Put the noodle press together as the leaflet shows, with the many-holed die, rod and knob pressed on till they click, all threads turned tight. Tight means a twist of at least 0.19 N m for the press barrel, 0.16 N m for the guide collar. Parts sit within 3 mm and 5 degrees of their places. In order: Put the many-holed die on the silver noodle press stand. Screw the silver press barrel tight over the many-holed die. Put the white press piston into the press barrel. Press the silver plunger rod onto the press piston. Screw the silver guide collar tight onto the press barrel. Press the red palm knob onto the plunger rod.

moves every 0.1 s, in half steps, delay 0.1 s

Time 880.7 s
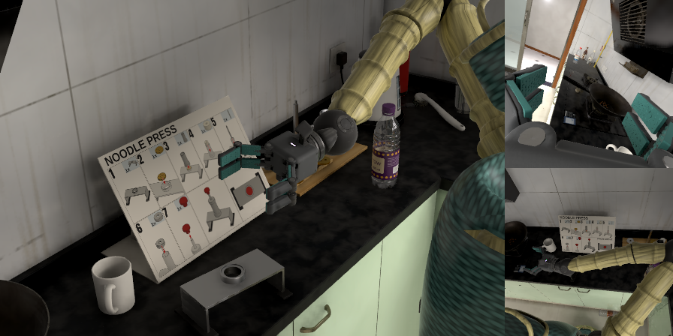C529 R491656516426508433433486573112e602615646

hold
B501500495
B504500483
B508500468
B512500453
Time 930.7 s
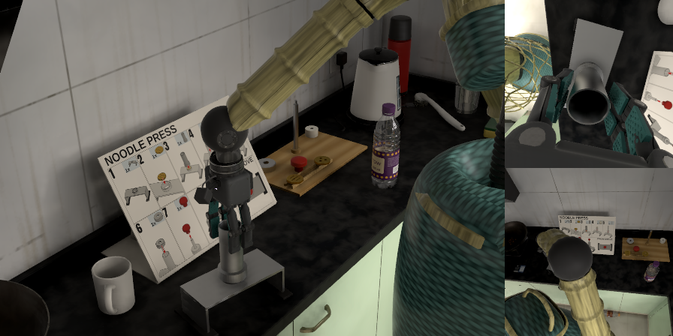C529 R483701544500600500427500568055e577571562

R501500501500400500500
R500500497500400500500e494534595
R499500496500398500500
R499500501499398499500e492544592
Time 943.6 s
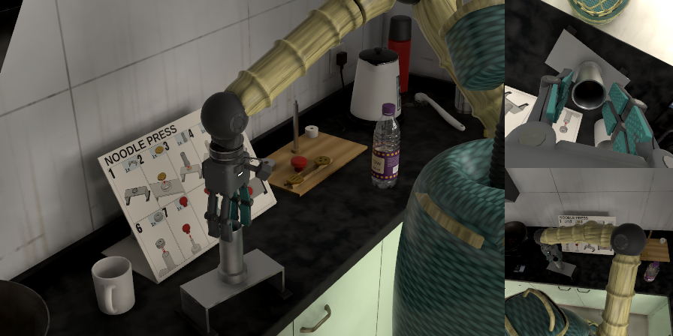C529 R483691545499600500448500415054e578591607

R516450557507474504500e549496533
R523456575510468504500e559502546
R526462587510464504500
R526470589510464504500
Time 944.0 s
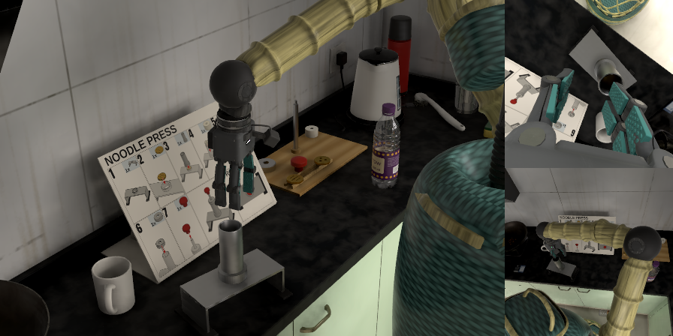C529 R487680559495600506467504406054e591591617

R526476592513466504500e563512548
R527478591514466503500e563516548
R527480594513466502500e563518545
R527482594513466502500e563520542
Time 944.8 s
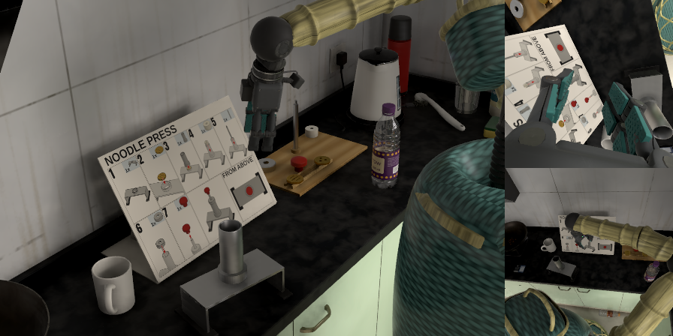C529 R499671601484597519519522404054e620600637

R528492592517468500500e560526531
R528492595518468499500e562528529
R528494595517468497500e559530526
R527496594517468497500e558532525
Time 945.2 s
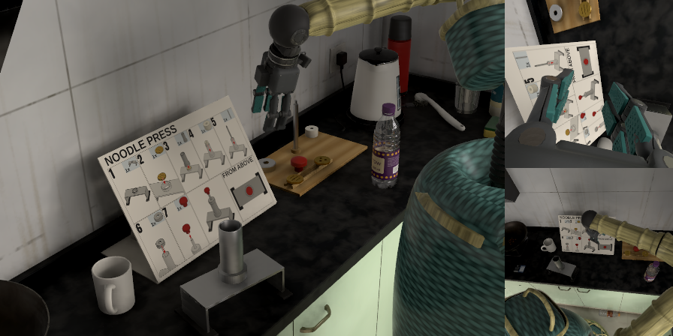C529 R505669622479594526542533416054e633607644

R526498595518468496500e556532523
R527498594518468496500e553532521
R527500594518468496500e555532519
R528502595520468497500e555532516
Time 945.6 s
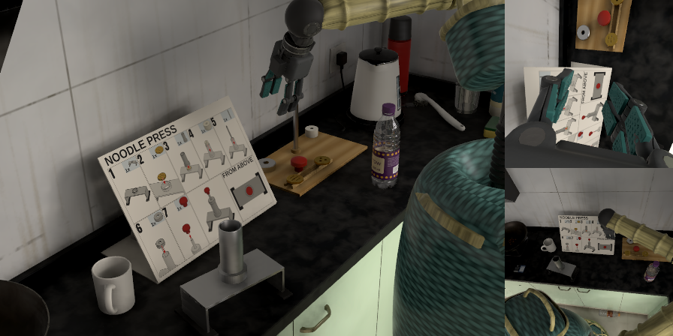C529 R511668643474591532563541434054e646614649

R527506594521470496500e551534515
R527508594520470495500e546534513
R526510595520470495500e545534512
R527510594521470493500e545534512
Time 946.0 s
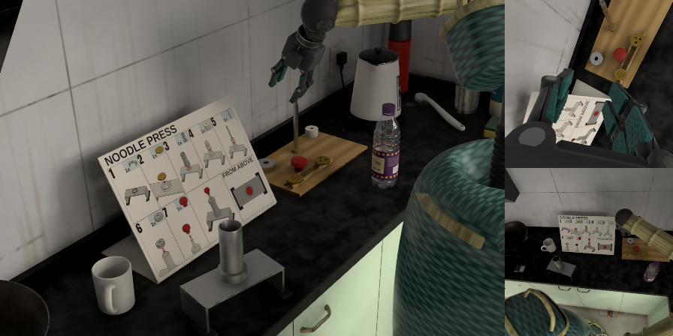C529 R518670664469587538578546457054e657622652

R528514592521472493500e541534510
R526518592521472493500e539534509
R526522589523472492500e537536509
R526524589523472492500e534536509
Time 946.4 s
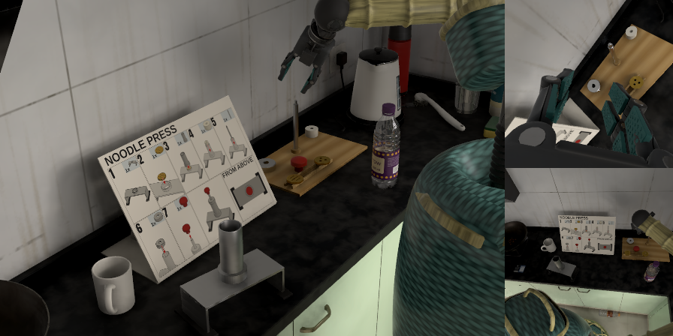C529 R524674685464583544587546483054e665630654

R526528589523472492500e534536509
R524534588523472492500e530536507
R524538585524474490500e527536507
R523544584524474490500
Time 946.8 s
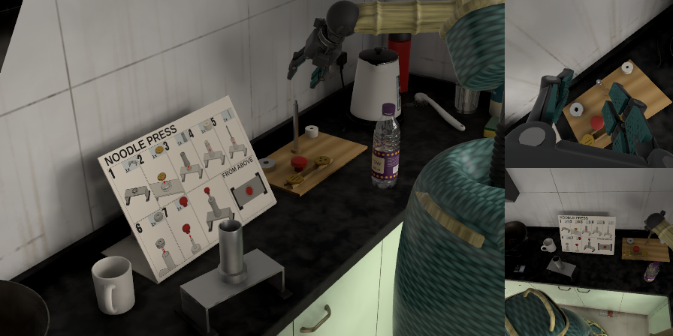C529 R530681705460577549591540510054e671638656

R522550579524474490500
R520558572524474490500
R519566568526474489500e518540507
R516574560526476489500e514542509
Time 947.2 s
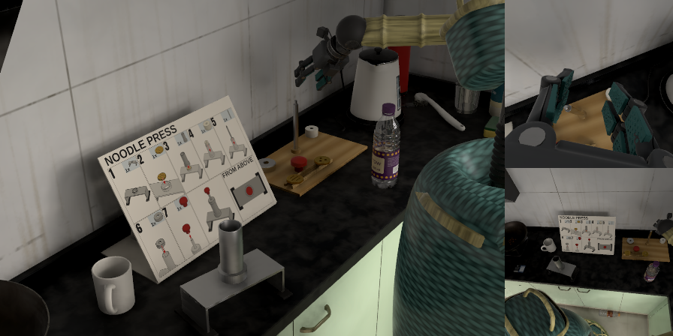C529 R535692723456571554589529535054e675645657

R513582551526476489500e508538509
R511586540526476489500e506536509
R505586526526478489500e501538510
R503580514523482489500e500534508
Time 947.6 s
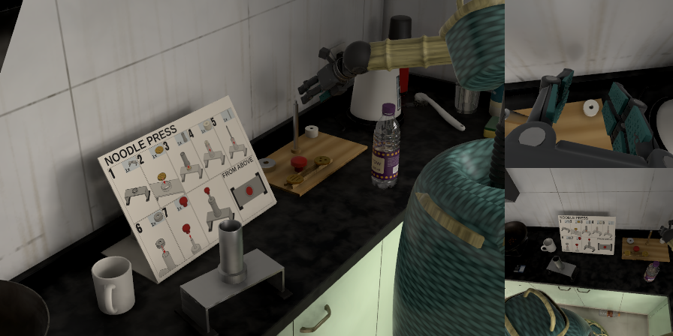C529 R538711734452565559583512555054e677654659

R500562506517486492500e498526507
R499538499511492494500
R499518499506496497500
hold
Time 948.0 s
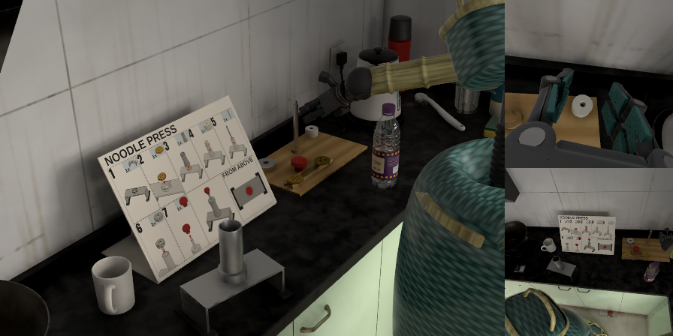C529 R538723736450561562578500563054e676657660

R499500499
hold
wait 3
R497498497
hold
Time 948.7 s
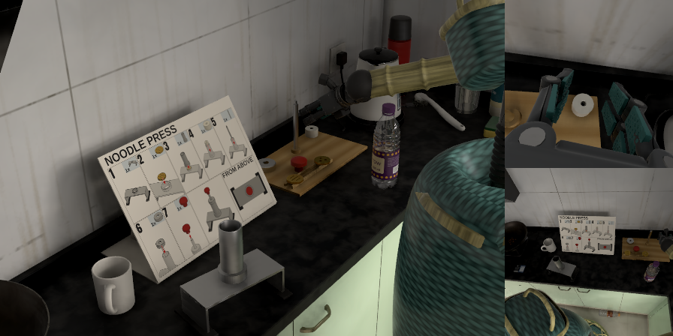C529 R538723736450561562578500563054e676657660

hold
hold
R497502503
R496506507
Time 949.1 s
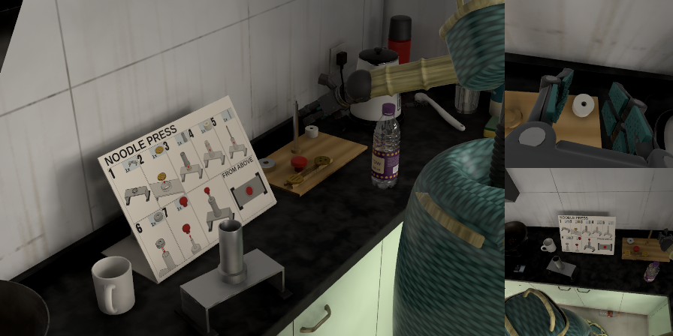C529 R538723736450561562578500563054e676657661

R493516510
R493524513
R496526510
R499524501
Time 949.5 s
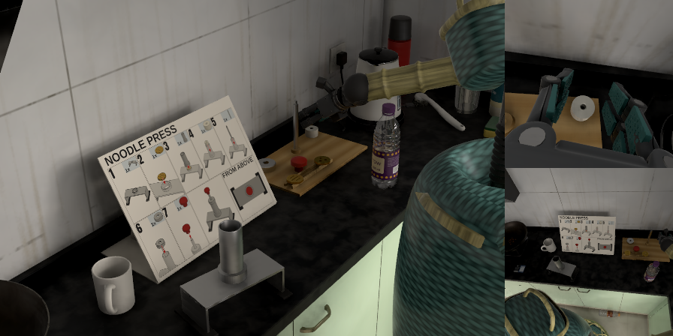C529 R537728738450561562578500563054e673659662

R500518497
R499514499
hold
hold
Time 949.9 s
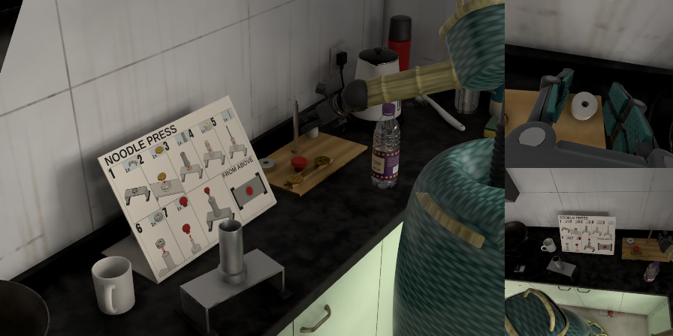C529 R536731738450561562578500563054e673660662

hold
R501498499500500500460
R500498500500500500460
R500498500500500500460
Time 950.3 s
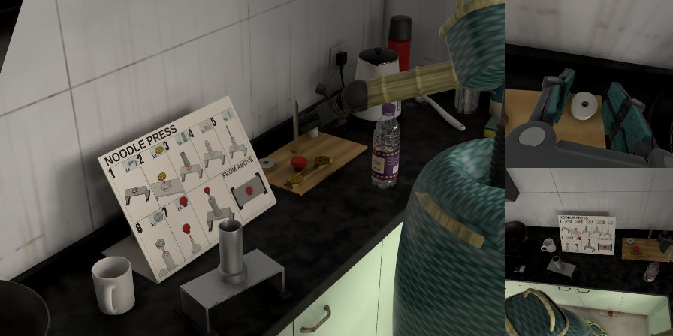C529 R537731738450561562578500563037e673660662

R499500499500500500490e501510501
R499500499501500501490e506510500
R500500500501500501490
R499500499500500500500
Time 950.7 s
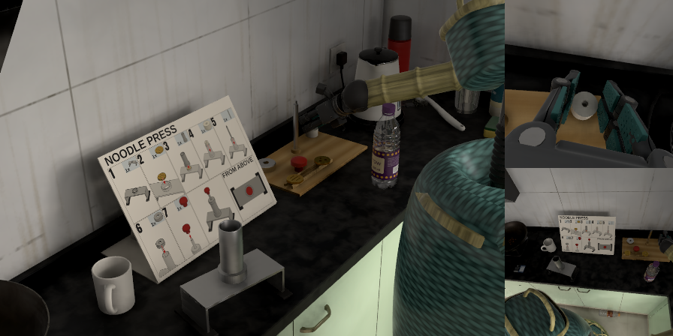C529 R537731738450560562578500563037e673661662

hold
hold
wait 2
R500488500
R500472500
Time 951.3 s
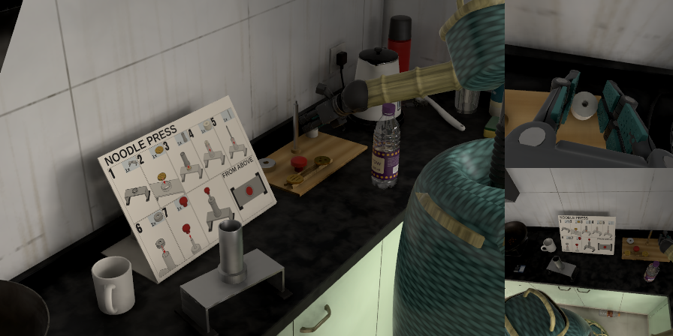C529 R537731738450560562578500563037e673661662

R500446497
R499422496500498500500e510468490
R497406491500494500500e513464487
R495398486499490499500e516458485
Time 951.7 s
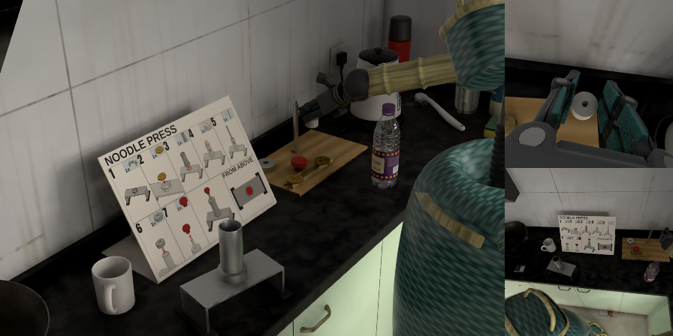C529 R537718738449560561577500564037e676654660

R490398473499488499500e514458483
R485400459500488500500e514462483
R482408445500490500500e513466485
R478416435500488500500e512466486
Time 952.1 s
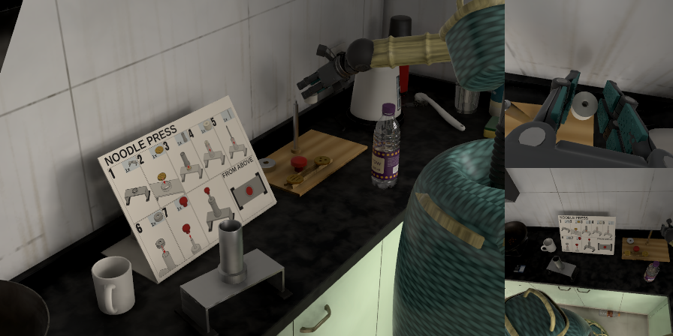C529 R534696731444560557571500570037e679646656

R474428425500488500500e507470487
R473438418500488500500e506474489
R472448411500488500500e503476489
R470454406500488500500e499476490
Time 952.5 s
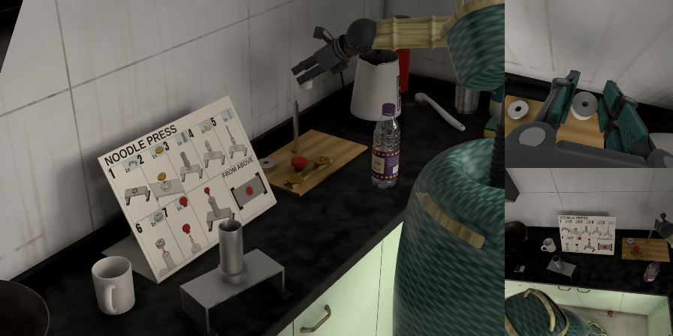C529 R529681714439560552565500576037e680639653

R470462403500488500500e497476491
R469468402499488499500e493476493
R467474401499488499500e489476494
R467478398500488500500e486476494
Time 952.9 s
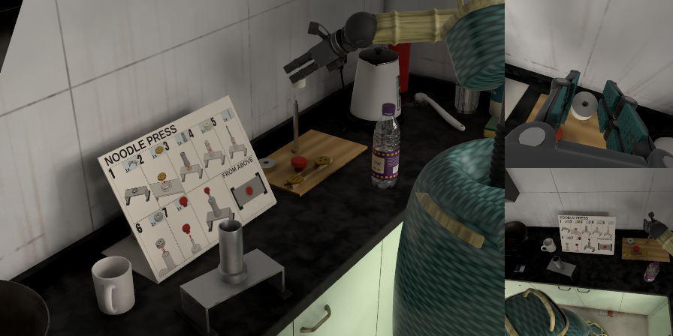C529 R523673692435560546558500582037e679634652

R467482398500488500500e485476496
R469486396500488500500e482476496
R467490398500488500500e477476497
R467492398500488500500e472476497
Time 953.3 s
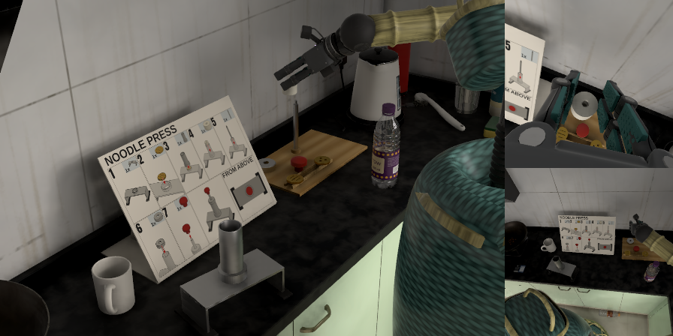C529 R516669670431560541551500586037e675628651

R467494398499488499500e469474497
R469494396497488500500e466474497
R469498396499488501500e462474495
R467500395500486500500e458472497
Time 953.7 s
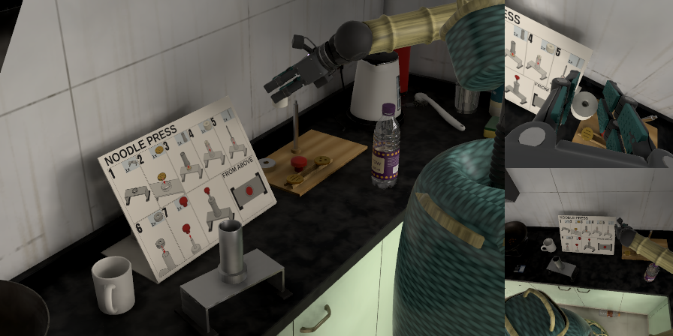C529 R509668647428560534543500590037e667622650

R467502398500486500500e453472495
R467504398500488500500e448472495
R469506396500488500500e444474494
R469508396499488499500e439472492
